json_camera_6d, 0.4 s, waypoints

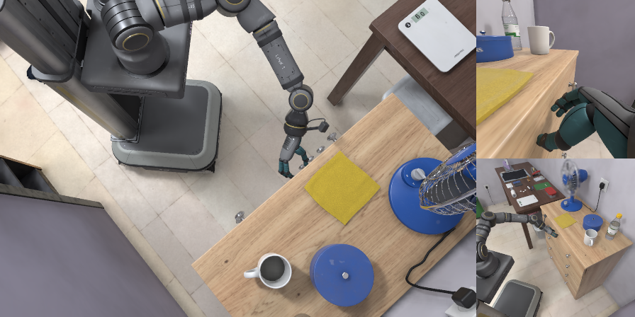R 176 32 1113, 44 66 62, -77 63 -12, 43, tips 13 12 105, 18 67 105, 3 67 106. Camera 1201, 1 -18 -98
{"arm": {"position": [0.176, 0.032, 1.113], "rotation": [0.464, 0.422, -0.779, -0.770, 0.627, -0.120], "gripper": 0.043, "thumb": [0.013, 0.012, 0.105], "index": [0.018, 0.067, 0.105], "middle": [0.003, 0.067, 0.106]}}

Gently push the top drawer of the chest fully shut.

{"arm": {"position": [0.184, 0.043, 1.111], "rotation": [0.463, 0.415, -0.783, -0.768, 0.629, -0.120], "gripper": 0.045, "thumb": [0.013, 0.011, 0.105], "index": [0.020, 0.072, 0.106], "middle": [0.003, 0.067, 0.106]}}
